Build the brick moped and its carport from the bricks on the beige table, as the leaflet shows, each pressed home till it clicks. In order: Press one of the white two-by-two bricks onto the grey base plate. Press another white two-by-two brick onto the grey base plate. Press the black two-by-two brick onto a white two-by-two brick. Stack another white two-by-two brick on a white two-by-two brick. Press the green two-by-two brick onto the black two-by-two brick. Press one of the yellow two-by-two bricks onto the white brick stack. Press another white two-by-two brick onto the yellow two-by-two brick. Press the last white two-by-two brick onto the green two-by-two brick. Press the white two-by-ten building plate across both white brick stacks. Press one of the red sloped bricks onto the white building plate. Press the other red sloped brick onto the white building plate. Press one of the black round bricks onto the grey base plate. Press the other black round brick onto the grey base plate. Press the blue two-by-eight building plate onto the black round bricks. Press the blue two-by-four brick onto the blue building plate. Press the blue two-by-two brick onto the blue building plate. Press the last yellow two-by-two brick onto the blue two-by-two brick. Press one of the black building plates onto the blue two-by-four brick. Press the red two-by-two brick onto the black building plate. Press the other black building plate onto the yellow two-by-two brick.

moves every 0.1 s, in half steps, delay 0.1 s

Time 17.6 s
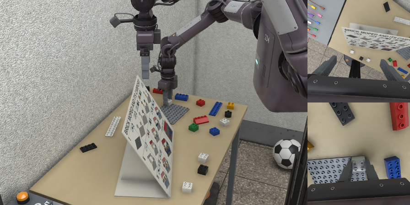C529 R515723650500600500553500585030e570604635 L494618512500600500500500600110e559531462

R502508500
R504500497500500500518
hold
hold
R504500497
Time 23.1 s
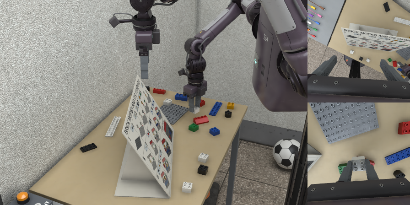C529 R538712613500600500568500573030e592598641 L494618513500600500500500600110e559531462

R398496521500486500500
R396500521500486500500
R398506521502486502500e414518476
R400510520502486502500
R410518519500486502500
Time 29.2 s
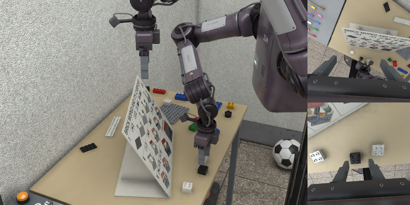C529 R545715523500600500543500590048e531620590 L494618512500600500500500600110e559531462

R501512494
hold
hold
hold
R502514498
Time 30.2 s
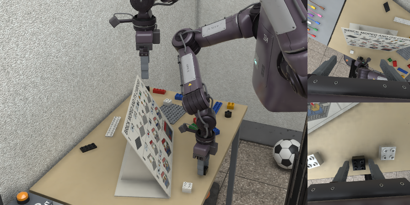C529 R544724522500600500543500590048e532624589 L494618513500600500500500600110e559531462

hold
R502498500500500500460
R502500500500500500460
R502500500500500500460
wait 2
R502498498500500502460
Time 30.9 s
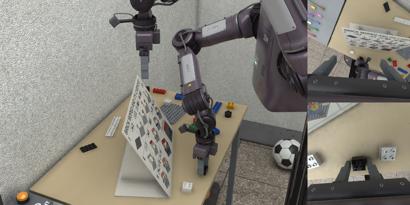C529 R544724522500600500543500590031e533624589 L494618513500600500500500600110e559531462

hold
hold
R502496502
R501480506
R498462514
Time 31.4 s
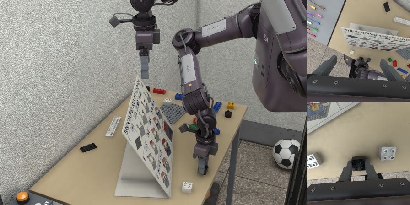C529 R544723523500600500543500590030e532624590 L494618512500600500500500600110e559531462

R492454540
R486454569500502498500
R482462585
R481472594500502500500
R481478596e550458582
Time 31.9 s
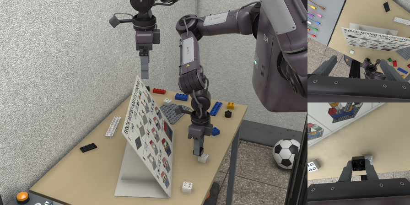C529 R540712542500600499544501590030e540613610 L494618513500600500500500600110e559531462

R479482596502502500500e555458577
R479486594502504500500
R479488594
R479490596500502500500
R479492596500502500500
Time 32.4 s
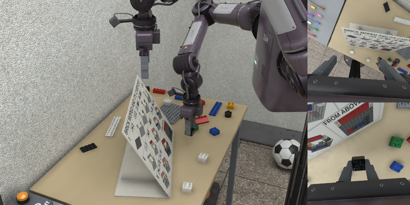C529 R534708569500600500546500589030e558604629 L494618513500600500500500600110e559531462

R479494596
R477494596500504502500
R477496596
R479496596502502500500
R479498596502502500500
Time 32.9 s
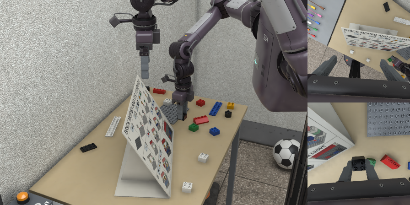C529 R528707596500600500548500588030e576600638 L494618513500600500500500600110e559531462

R477500596
R477500596500504500500
R479500596
R479504596
R479506594502502502500e492498499
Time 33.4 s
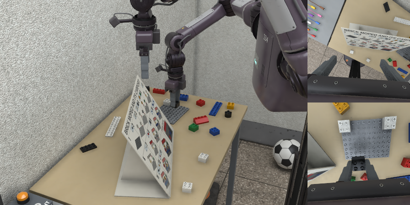C529 R521708623500600499550500586030e582599639 L494618513500600500500500600110e559531462

R479508594502504502500e479498497
R479508592
R481512581500502500500
R487518566
R494520539
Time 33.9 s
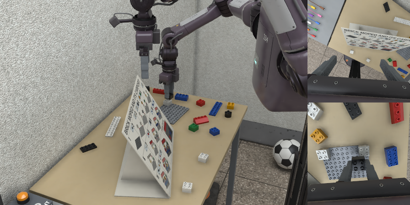C529 R516712647500600499552500585030e577600638 L494618513500600500500500600110e559531461

R498518516
R501510504
hold
hold
R504496497
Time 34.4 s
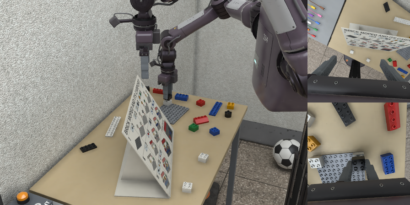C529 R515715650500600500552500585030e575601637 L494618513500600500500500600110e559531461

hold
R502502498
R500506498
R502506498
R502504498
hold
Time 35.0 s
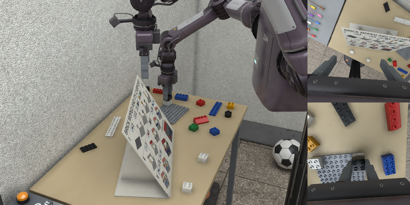C529 R515717650500600500552500585030e574602637 L494618513500600500500500600110e559531461

R502500498
R504500497
R504502497
R502504498
R502508498
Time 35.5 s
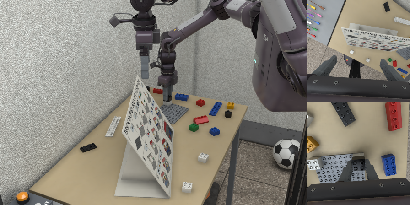C529 R515717650500600500552500585030e574602637 L494618513500600500500500600110e559531461

R502514500
R504516499
R504514499
hold
hold
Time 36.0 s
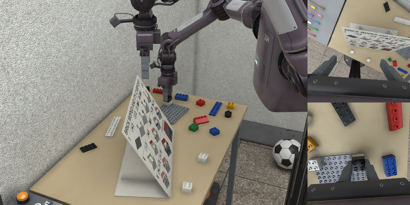C529 R515718650500600500552500585030e573602636 L494618512500600500500500600110e559531462

R504506499
R504500497500500500518
hold
R504498497
hold
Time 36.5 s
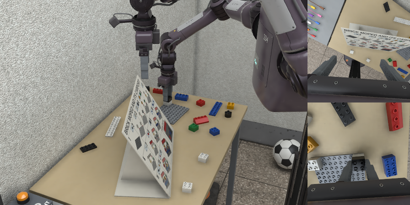C529 R515718650500600500552500585030e574602637 L494618513500600500500500600110e559531462

hold
R502498498
R502494498
R502480498
R503464495
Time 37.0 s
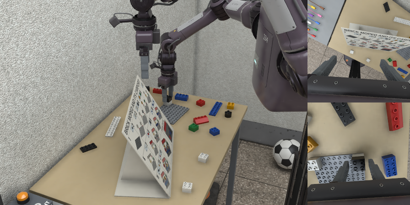C529 R515718650500600500552500585048e574602637 L494618513500600500500500600110e559531461

R509462479
R516470457
R523478432500498500500
R526482411
R529486403
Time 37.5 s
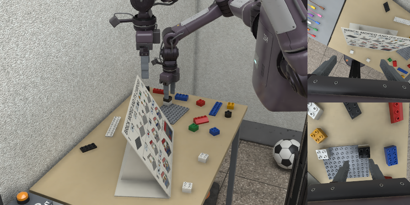C529 R519710639500600500552500586048e582599639 L494618513500600500500500600110e559531461

R530490403500498500500
R532494402
R531496403
R530498401e477498497
R530498401500498500500
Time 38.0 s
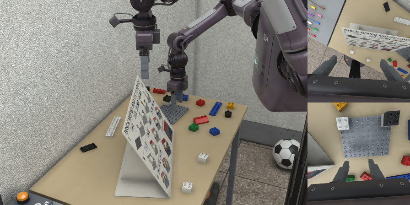C529 R526708612500600500551500586048e582599639 L494618513500600500500500600110e559531462

R531498403
R532500402500498498500
R530502401
R530504401
R530504403498498500500
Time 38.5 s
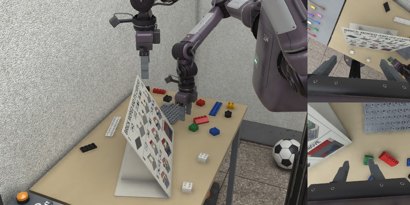C529 R534708585500600500550499587048e570602635 L494618513500600500500500600110e559531462

R530504403e430516466
R530506403500498500500e419516455
R529506403
R530510403
R531514405
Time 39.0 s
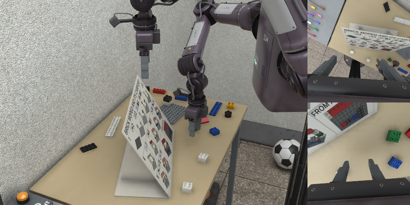C529 R542710558500600500548500588048e549609622 L494618513500600500500500600110e559531462

R528516415500498500500
R522518430
R514520456
R507520479
R505514493
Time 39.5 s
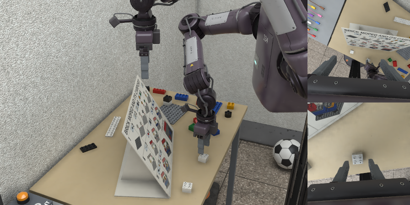C529 R547716540500600500548500588048e539617607 L494618512500600500500500600110e559531462

hold
hold
hold
R500514500
R498530500
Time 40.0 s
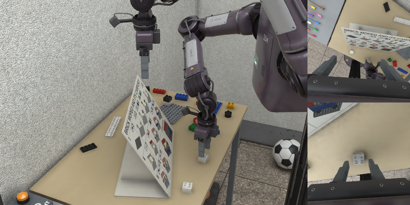C529 R547717540500600500547500588048e539618607 L494618513500600500500500600110e559531462

R500532500
R500526500
R502514500
hold
hold
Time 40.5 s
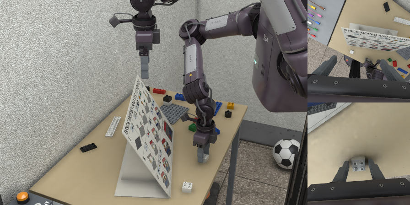C529 R547724541500600500547500588048e540621607 L494618513500600500500500600110e559531462

R502498498500500500460
R502498498500500500460
R502498498500500502460
R502498498500500502460
R502500500500500500469
hold
